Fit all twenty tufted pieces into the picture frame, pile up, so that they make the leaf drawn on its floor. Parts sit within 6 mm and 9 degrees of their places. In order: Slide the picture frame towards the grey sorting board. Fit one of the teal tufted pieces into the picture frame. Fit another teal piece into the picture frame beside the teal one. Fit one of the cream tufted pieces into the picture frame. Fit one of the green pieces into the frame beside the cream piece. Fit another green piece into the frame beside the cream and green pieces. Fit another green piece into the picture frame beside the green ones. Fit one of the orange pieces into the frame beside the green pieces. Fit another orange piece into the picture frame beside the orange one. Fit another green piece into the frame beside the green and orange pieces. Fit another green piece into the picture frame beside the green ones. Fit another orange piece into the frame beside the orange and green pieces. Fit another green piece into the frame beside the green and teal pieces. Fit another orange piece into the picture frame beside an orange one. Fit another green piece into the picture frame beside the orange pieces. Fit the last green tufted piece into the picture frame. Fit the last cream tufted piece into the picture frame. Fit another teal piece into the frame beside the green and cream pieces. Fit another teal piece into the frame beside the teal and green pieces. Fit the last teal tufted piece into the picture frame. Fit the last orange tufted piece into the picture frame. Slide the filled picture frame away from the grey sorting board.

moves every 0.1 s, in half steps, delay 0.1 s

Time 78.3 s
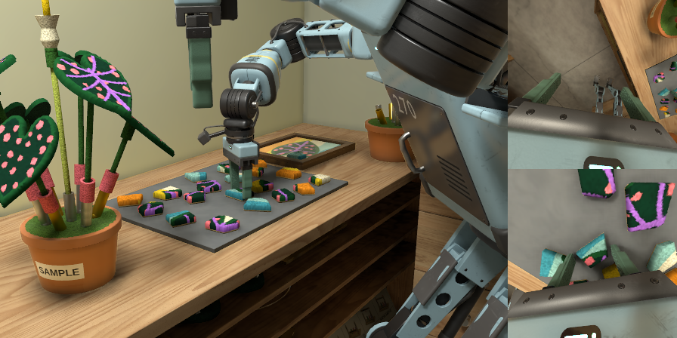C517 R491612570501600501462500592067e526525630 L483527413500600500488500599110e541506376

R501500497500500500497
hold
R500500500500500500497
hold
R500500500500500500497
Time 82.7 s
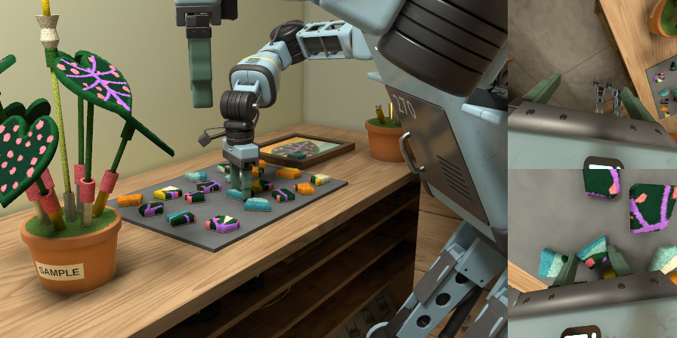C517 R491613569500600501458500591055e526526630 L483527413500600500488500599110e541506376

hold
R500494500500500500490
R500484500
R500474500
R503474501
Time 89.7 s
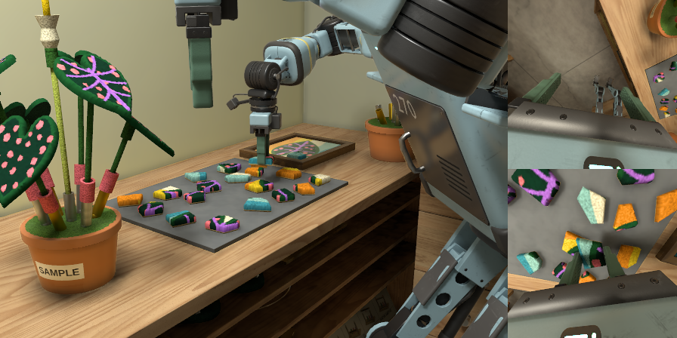C517 R506599595500600500521500598040e562523647 L483527413500600500488500599110e541506376

R560496605502450499500
R559502603500450500500
R560504605502450499500e604494486
R560508605502450499500e589496481
R561512603500452500500e580494478
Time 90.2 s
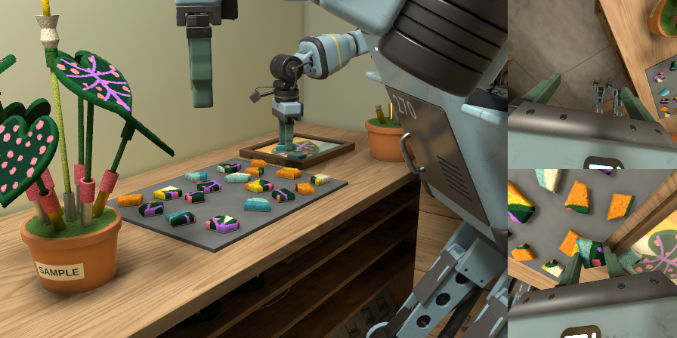C517 R524598625500600500471500596040e595523647 L483527413500600500488500599110e541506376

R560516599500452500500e567488479
R551518589502452499500e547492483
R541516574502452499500e530496488
R531514554502460499500
R518510534500470500500
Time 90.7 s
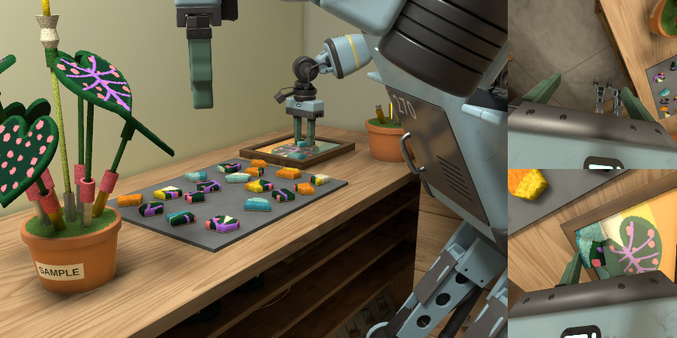C517 R538602649500600500433500574040e610521642 L483528413500600500488500599110e541506376

R509508518500480500500
hold
hold
hold
hold
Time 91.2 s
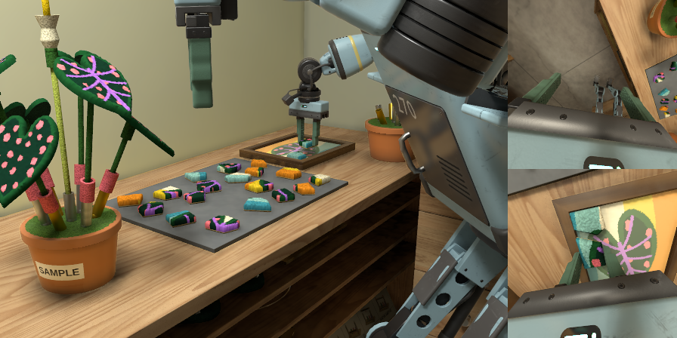C517 R541603654500600500422500563040e611520641 L483527413500600500488500599110e541506376

R502508499
R502516499
R502522499
R500524500499500498500
R500522500495500493500e480510508
R498518501491500489500
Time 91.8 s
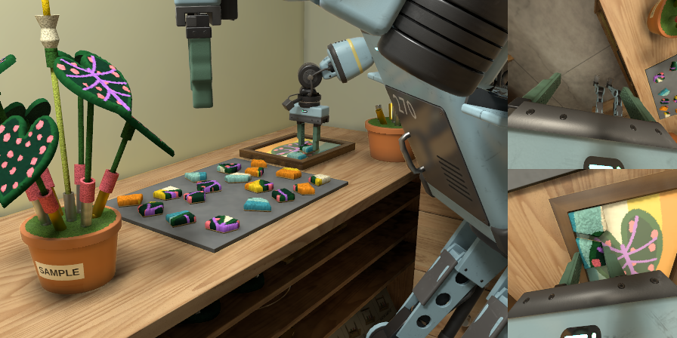C517 R541608654501600500422501563040e610521642 L483527413500600500488500599110e541506376

R498512494494500490500
R497506488
R499502487499500498500
R501500491498500501518
R500500496
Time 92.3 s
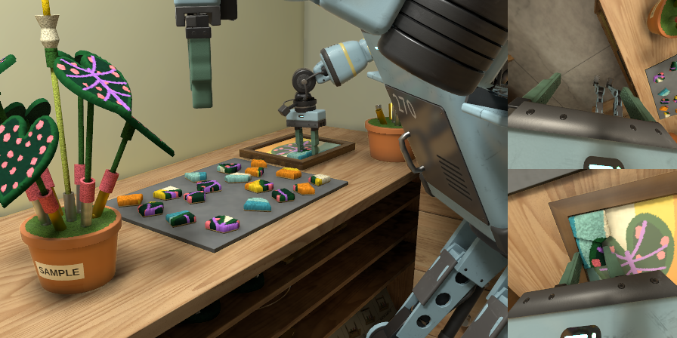C517 R541610653507600495423508563040e605522644 L483527413500600500488500599110e541505376

R500500500500500500500
hold
hold
hold
R500492500
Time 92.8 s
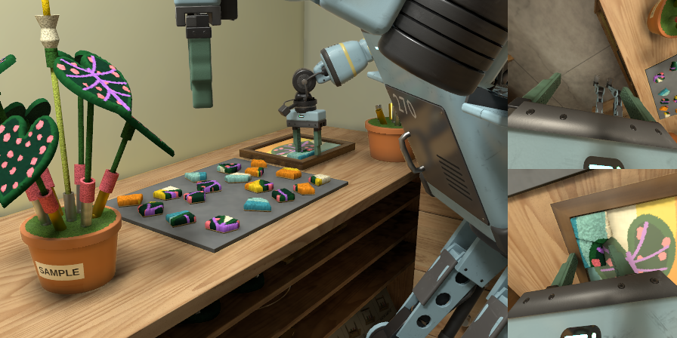C517 R541610652507600495423509563058e605522644 L483527413500600500488500599110e541505376

R500484500
R500476500
R498472496500500500493
R494476485
R486482471e500504500
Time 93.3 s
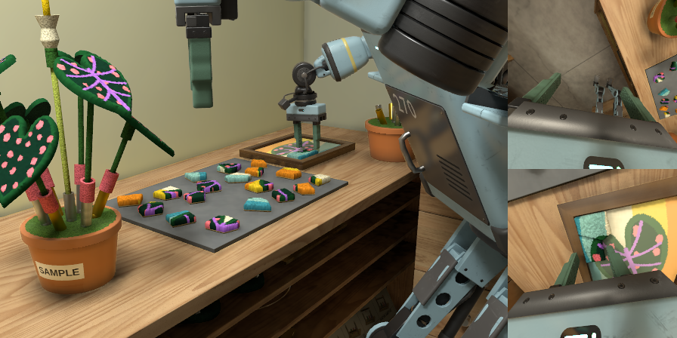C517 R541605651507600495423508563051e607521643 L483527413500600500488500599110e541505376

R475482450501498502500e494506502
R466480432502498504500e481504506
R455480410502498504500e468502511
R448482394e446506515
R444484384501498502500e432506519
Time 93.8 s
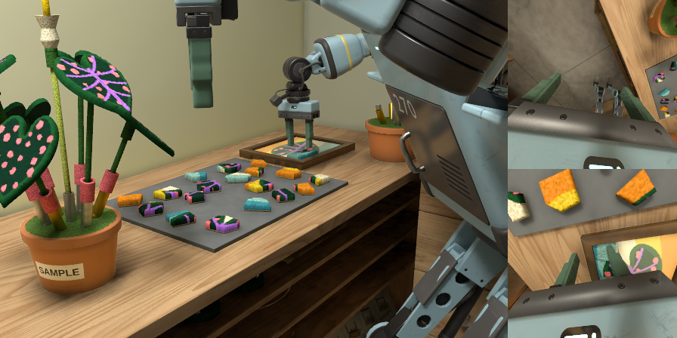C517 R532600634505600496422506562051e603521645 L483528413500600500488500599110e541505376

R444488384502498504500e412506516
R444496384e396506514
R444502384501500502500e382506507
R445506386502500504500
R449510391
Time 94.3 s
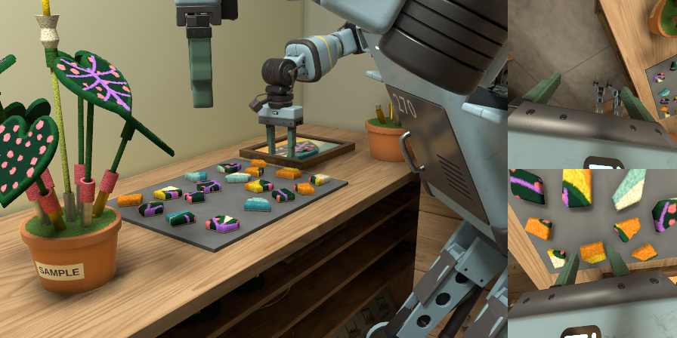C517 R518598606503600498421503561051e578523649 L483527413500600500488500599110e541505376

R458512407501498502500
R464514428501498502500
R476512451
R486508471499500503500
R495504487
